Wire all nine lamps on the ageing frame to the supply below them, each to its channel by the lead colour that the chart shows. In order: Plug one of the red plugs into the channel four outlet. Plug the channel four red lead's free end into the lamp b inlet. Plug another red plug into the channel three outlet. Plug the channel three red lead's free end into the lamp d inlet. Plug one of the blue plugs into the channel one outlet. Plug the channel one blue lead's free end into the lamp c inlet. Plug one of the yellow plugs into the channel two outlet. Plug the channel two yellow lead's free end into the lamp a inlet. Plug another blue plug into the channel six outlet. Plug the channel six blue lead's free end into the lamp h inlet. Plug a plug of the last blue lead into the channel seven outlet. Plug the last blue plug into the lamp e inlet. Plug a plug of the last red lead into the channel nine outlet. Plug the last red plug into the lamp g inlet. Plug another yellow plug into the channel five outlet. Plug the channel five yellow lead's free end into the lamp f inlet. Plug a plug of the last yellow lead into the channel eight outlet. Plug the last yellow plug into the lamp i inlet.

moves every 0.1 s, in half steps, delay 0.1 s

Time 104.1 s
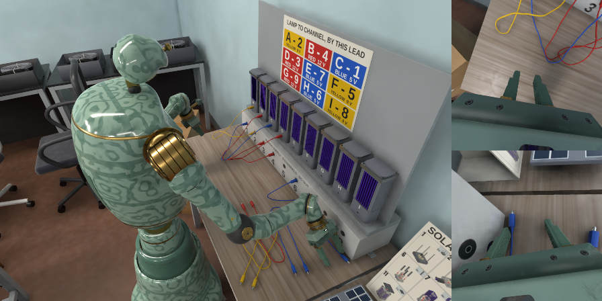C539 R584741393541574447420500439069e500684389 L456707551532593520553500415028e384696513

R490502475
R493504473500500500481
R486502478
R485502486
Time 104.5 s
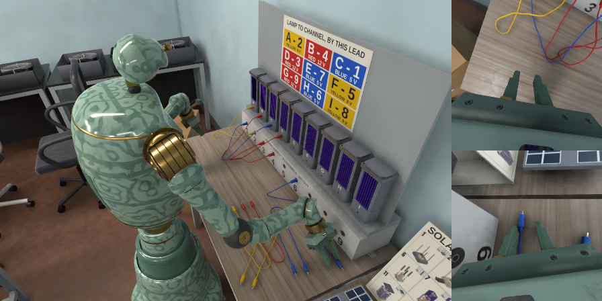C539 R582741389541574447420500440034e497685384 L456707551532593520553500415028e384696513

R489502491
R495498496
R497488500
R501474504505504504493e506496498
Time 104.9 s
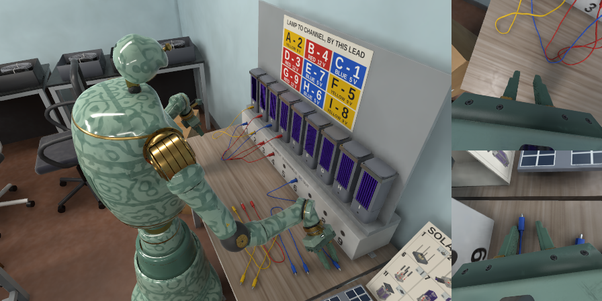C539 R580740388541574447420500440035e495686383 L456707551532593520553500415028e384696513

R512468503521516515500
R523472501534524523500
R517484503525516517500
R505494504509506506500
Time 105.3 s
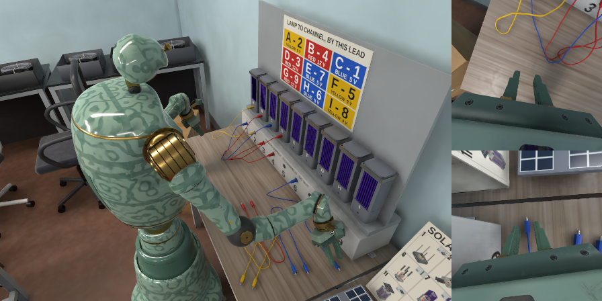C539 R583735388525586456414500449028e501683387 L456706551532593520553500415028e384696513

hold
hold
hold
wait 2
R497512500500510500496
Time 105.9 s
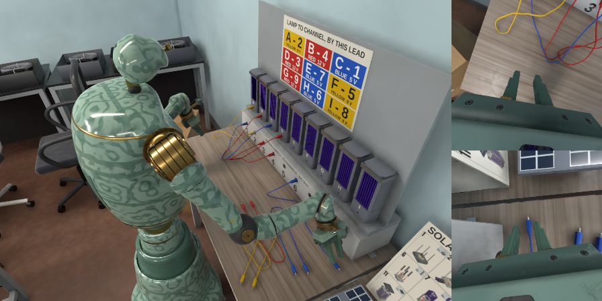C539 R583735389525587457413500450028e502683387 L456706551532593520553500415028e384696513

R496526498500520500500
R499528498500516500500
R502524496
R502518496
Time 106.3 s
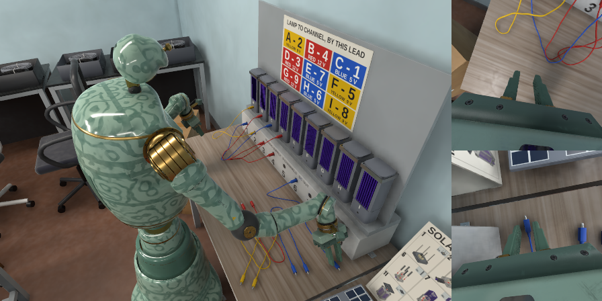C539 R583740388520587454409500459024e504682391 L456707551532593520553500415028e384696513

R499510496
R499506498
hold
hold
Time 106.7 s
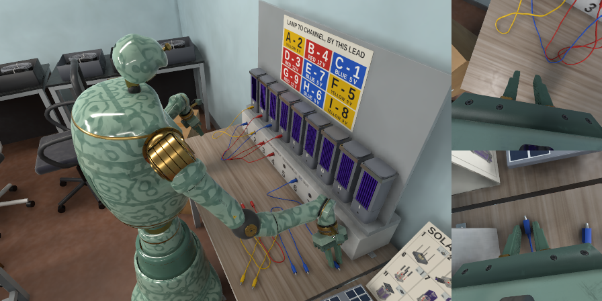C539 R583741388521586454409500459024e504682391 L456706551532593520553500415028e384696513

R499506498500500500485
hold
hold
hold
R500506497501500502494
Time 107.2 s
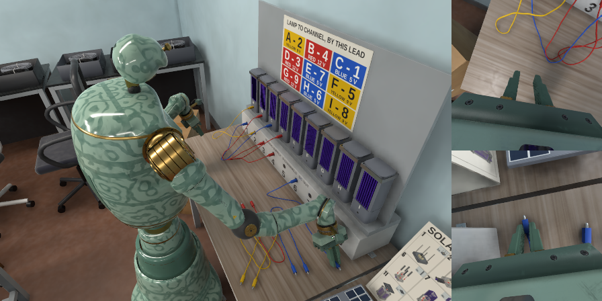C539 R583741388521586454409500459011e504682391 L456707551532593520553500415028e384696513

R500506497501500502494
R500506497500500500494
hold
hold
R500490497
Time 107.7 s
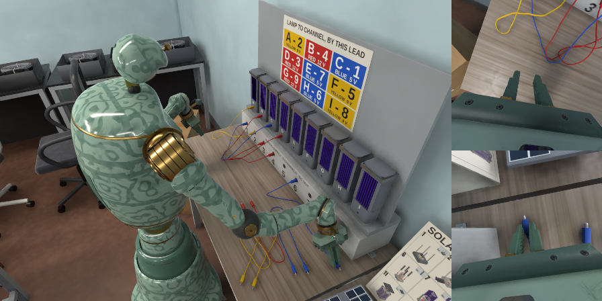C539 R583741388521586454409500459011e504682391 L456707551532593520553500415028e384696513

R497472500500498500500
R486448505500488500500
R471432511500474500500e460520465
R454428518500456500500
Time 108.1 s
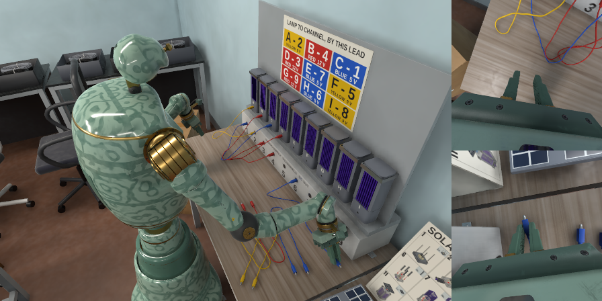C539 R582735389523587455411500455011e501683389 L456707551532593520553500415028e385696513

R441432528501442502500
R440440543500432503500
R448448558498430501500e459500443
R460450571498428501500e481490450
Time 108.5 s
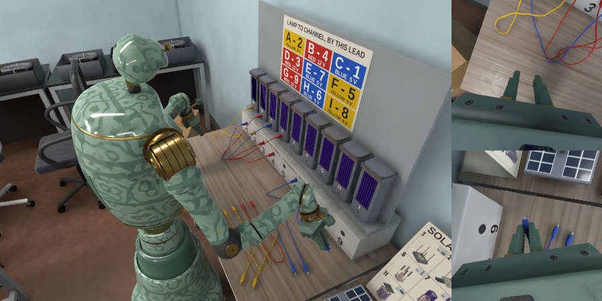C539 R570719397541586471441500419011e486688374 L456706551532593520553500415028e384696513

R473450582501428502500e502484462
R493450582501428502500
R515452578501428502500
R538456576501428502500
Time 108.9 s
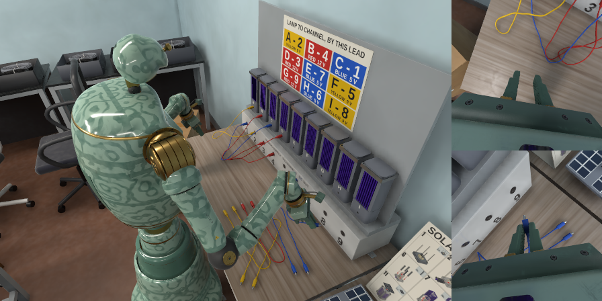C539 R566709413550586494489499401011e490683368 L456706551532593520553500415028e384696513

R554462575500432500500
R561470564502446499500
R559478551502464499500
R546486533502482499500
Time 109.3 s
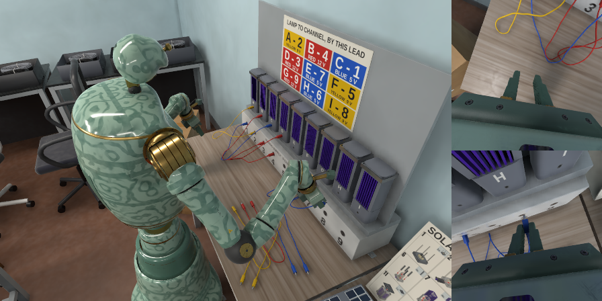C539 R577702427547587516532499405011e503677372 L456706551532593520553500415028e384696513

R531494519
R516498508502498499500
hold
R502498499
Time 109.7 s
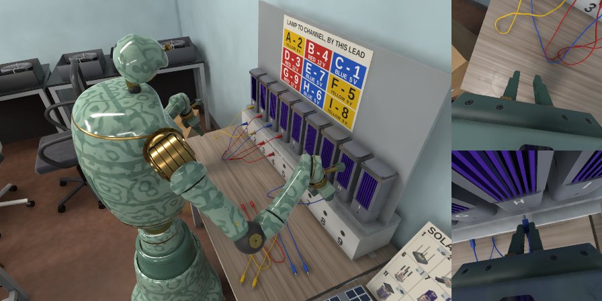C539 R583701431546587519537500407011e506676375 L456707551532593520553500415028e384696513

hold
hold
R504496502498500504500
R510494503497500507500
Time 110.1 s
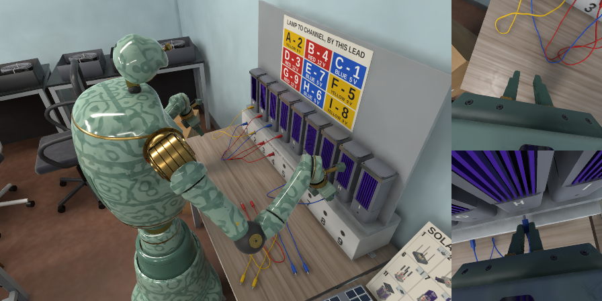C539 R583701431546587519538500407011e506676375 L456706551532593520553500415028e384696513

R511496505
R511498505
R512498503
R512500503
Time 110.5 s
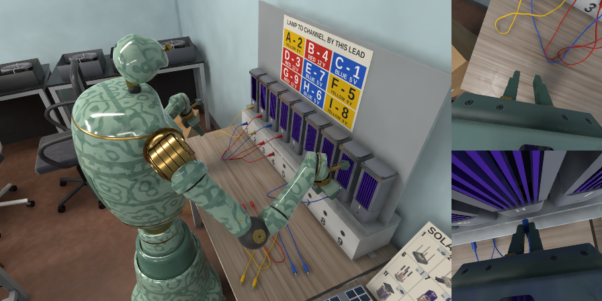C539 R586700432544588518538500407011e509674378 L456706551532593520553500415028e384696513

R512500506
R514500505
R516500505
R519500506
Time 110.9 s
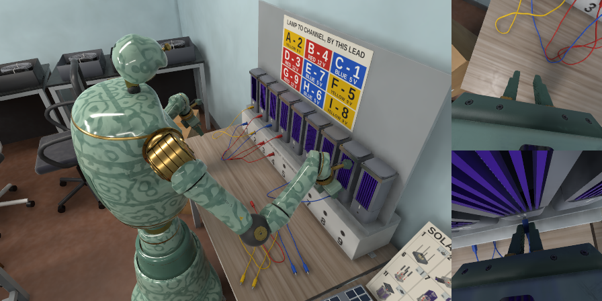C539 R587700433543589518538500407011e511673380 L455706551532593520553500415028e384696513

hold
hold
hold
R503500500
R496500498
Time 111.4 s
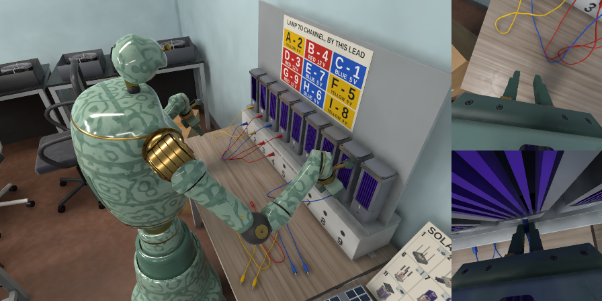C539 R588700433543588518538500407011e511673380 L455706551532593520553500415028e384696513

hold
R496498498
hold
hold
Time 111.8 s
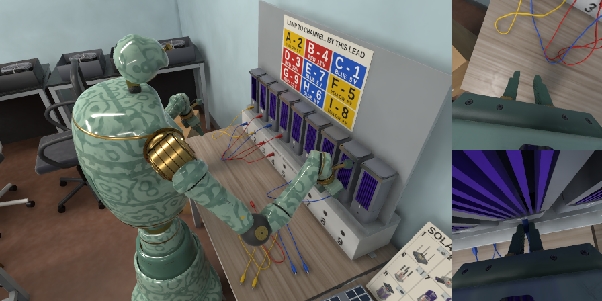C539 R588700433544588518538500407011e511674380 L456707551532593520553500415028e385696513

R499498498500500500500
hold
hold
hold
R499498498
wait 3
R499498498500500500517
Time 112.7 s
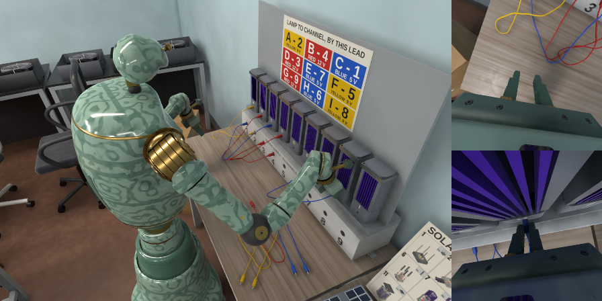C539 R588700433544588518538500407011e511673380 L456707551532593520553500415028e384696513

hold
hold
hold
R497498500
R488492497
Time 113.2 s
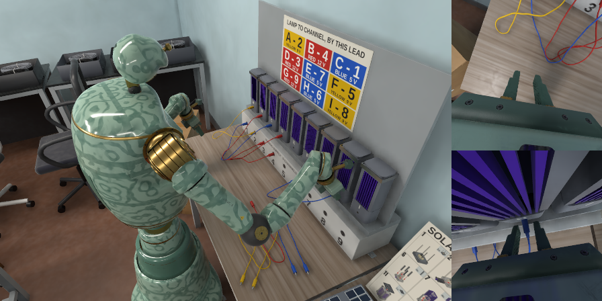C539 R588700433544588518538500407028e510673379 L456707551532593520553500415028e384696513

R473486490500502500500
R453478480500508500500
R439478467500516500500
R432490460500534500500
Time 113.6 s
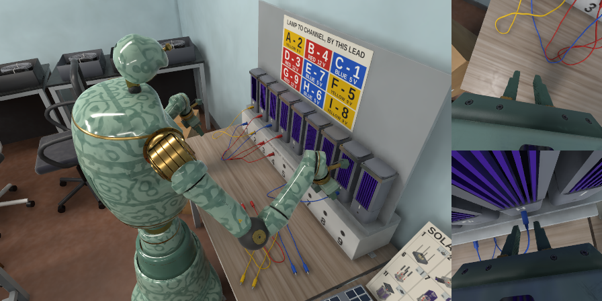C539 R581696430545588516534500406028e506675373 L456707551532593520553500415028e384696513

R432508453500552500500
R432522450498564501500
R437530447498572501500e447542516
R450538448499576498500
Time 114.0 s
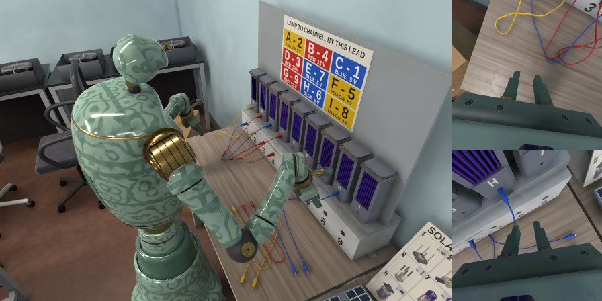C539 R567699420548588498495500400028e496681371 L456706551532593520553500415028e384696513

R464546447499576498500
R483554446497574500500
R495562445498574501500e477526544
R496564444497574500500e485520541
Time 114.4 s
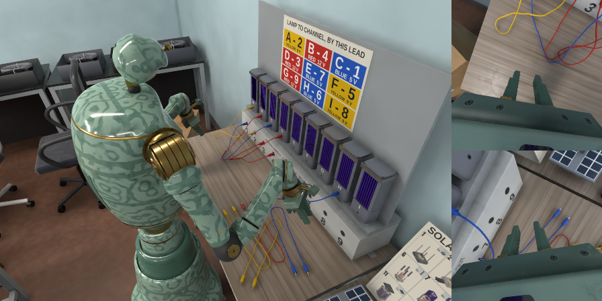C539 R561708410542587476449501414028e489687377 L456706551532593520553500415028e384696513

R492562441497574500500e486516542
R483560443497572500500e485514541
R476558446497568500500e486512532
R478558449499554498500
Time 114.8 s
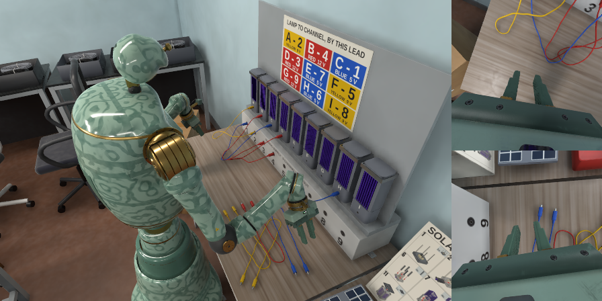C539 R559721398523587457412500452028e486691385 L456706551532593520553500415028e384696513

R485556459499536498500
R493544473498518501500
R498530484
R500514493
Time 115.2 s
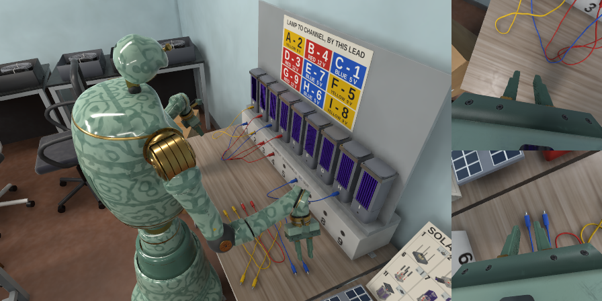C539 R556733389510587451402500480028e485692386 L456706551532593520553500415028e385696513

hold
hold
hold
R503512493502502499496
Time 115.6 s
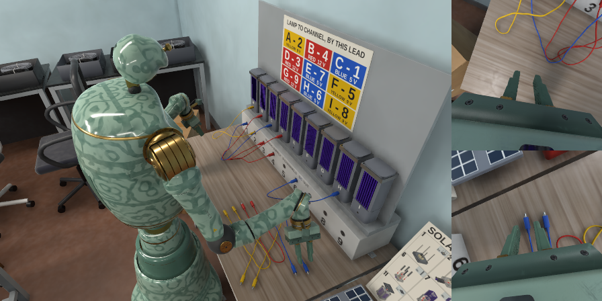C539 R556735388510587451402499480028e485691385 L456706551532593520553500415028e385696513

R505526486
R505530486500502500500
R501526492
R500518497
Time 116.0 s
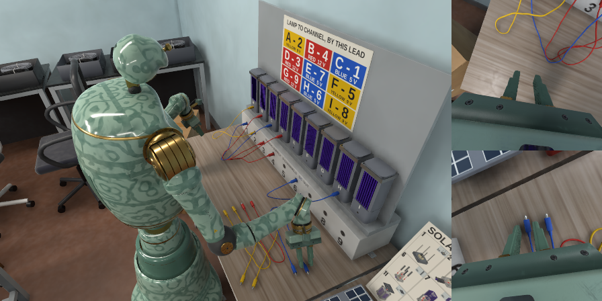C539 R557740386509587451402500481024e486691383 L456706551532593520553500415028e385696513

R499510498
R500506500
hold
R500506500500500500485
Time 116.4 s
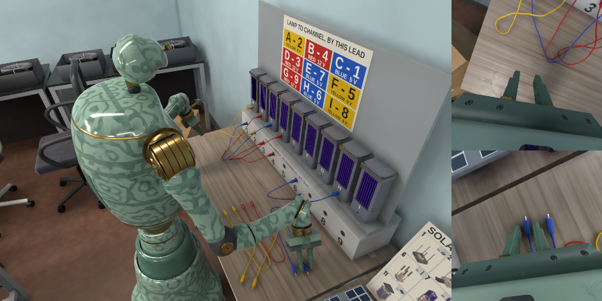C539 R557741386509587451402500481024e486690383 L456706551532593520553500415028e385696513

hold
hold
hold
R499506498500500500494
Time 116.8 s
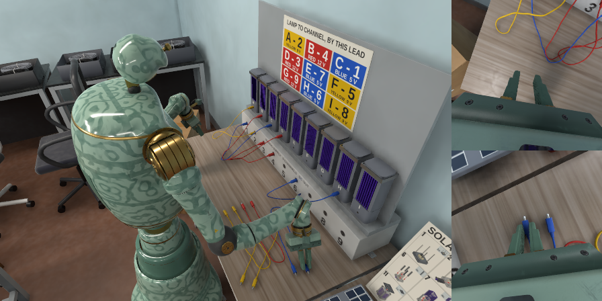C539 R557741386509586451402500481011e486690383 L456707551532593520553500415028e384696513

R499506498500500500494
R499506498501500502495
Re503496490
hold
